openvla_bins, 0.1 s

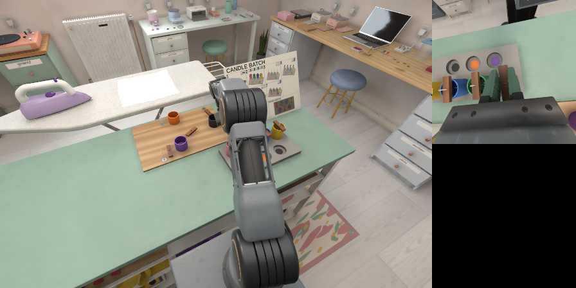R 73 -38 774, 31 94 9, -89 33 -30, 17. Base. Head -26 48. Camera 687, 0 -67 -74

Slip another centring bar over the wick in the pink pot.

128 130 129 128 128 128 23 128 128 128 128 128
